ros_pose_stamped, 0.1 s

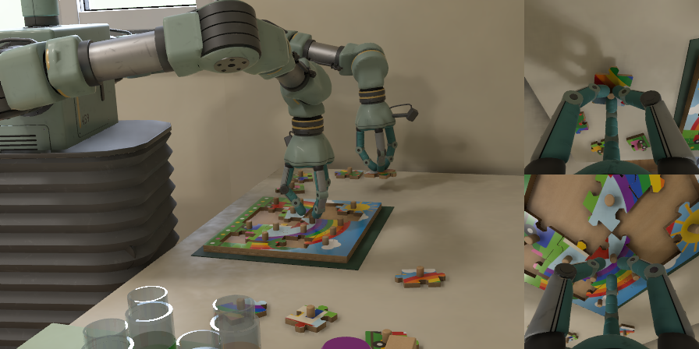R 507 49 46, 1 2 -100, 100 -2 1, 22, tips 0 -19 146, 16 9 147, -17 10 147. L 647 353 56, 9 -1 -100, 16 -99 3, 7, tips 0 10 146, 10 -6 146, -10 -6 146. Base. Camera 600 -1228 439, -14 96 -24, 99 13 -5
right_pose: {position: {x: 0.5073, y: 0.0491, z: 0.0465}, orientation: {x: -0.714, y: -0.700, z: -0.010, w: 0.001}}
right_gripper: {position: 0.0218}
right_thumb: {thumb_x: 0.0000, thumb_y: -0.0187, thumb_z: 0.1465}
right_index: {index_x: 0.0162, index_y: 0.0089, index_z: 0.1468}
right_middle: {middle_x: -0.0170, middle_y: 0.0098, middle_z: 0.1466}
left_pose: {position: {x: 0.6469, y: 0.3534, z: 0.0565}, orientation: {x: 0.996, y: 0.080, z: 0.047, w: 0.009}}
left_gripper: {position: 0.0069}
left_thumb: {thumb_x: 0.0000, thumb_y: 0.0104, thumb_z: 0.1459}
left_index: {index_x: 0.0104, index_y: -0.0059, index_z: 0.1457}
left_middle: {middle_x: -0.0103, middle_y: -0.0060, middle_z: 0.1459}
base: {forward: 0.0000, left: 0.0000, turn_left: 0.000}

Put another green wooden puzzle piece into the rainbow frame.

right_pose: {position: {x: 0.5113, y: -0.0188, z: 0.0602}, orientation: {x: -0.804, y: -0.594, z: -0.012, w: 0.003}}
right_thumb: {thumb_x: 0.0000, thumb_y: -0.0189, thumb_z: 0.1465}
right_index: {index_x: 0.0163, index_y: 0.0091, index_z: 0.1468}
right_middle: {middle_x: -0.0166, middle_y: 0.0095, middle_z: 0.1466}
left_pose: {position: {x: 0.6210, y: 0.3121, z: 0.0637}, orientation: {x: 0.997, y: -0.064, z: 0.045, w: 0.016}}
left_gripper: {position: 0.0000}
left_thumb: {thumb_x: 0.0000, thumb_y: 0.0023, thumb_z: 0.1418}
left_index: {index_x: 0.0002, index_y: -0.0006, index_z: 0.1396}
left_middle: {middle_x: -0.0002, middle_y: -0.0005, middle_z: 0.1398}
base: {forward: 0.0001, left: 0.0002, turn_left: 0.000}
